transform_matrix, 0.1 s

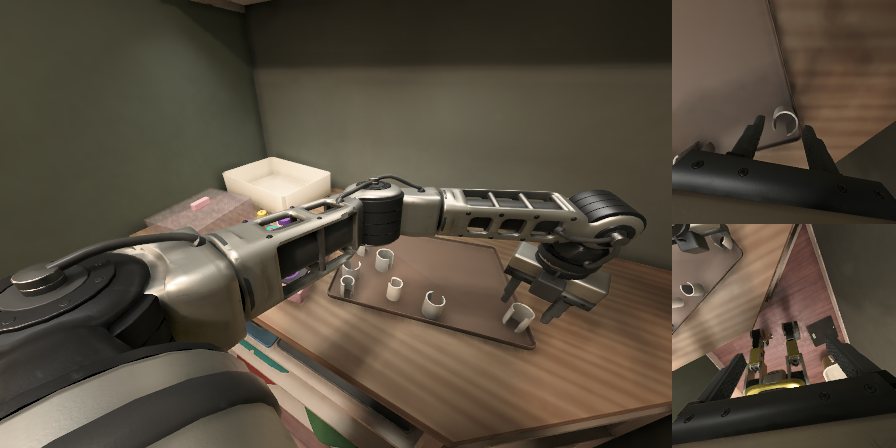R 317 -126 270, 0 0 -100, 0 -100 0, 110. L 545 -11 67, 14 0 -99, -4 -100 0, 52. Base. Head 44 34. Camera 104 62 431, 60 58 -56, 70 -72 0
right matrix: 1.000 0.000 -0.001 0.317 0.000 -1.000 0.000 -0.126 -0.001 0.000 -1.000 0.270; gripper: 0.110
left matrix: 0.990 -0.035 0.139 0.545 -0.035 -0.999 -0.003 -0.011 0.139 -0.002 -0.990 0.067; gripper: 0.052
base: 0.000 0.000 0.000
head: 0.771 0.591

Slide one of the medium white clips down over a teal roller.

left matrix: 0.990 -0.035 0.139 0.548 -0.035 -0.999 -0.004 -0.011 0.139 0.000 -0.990 0.046
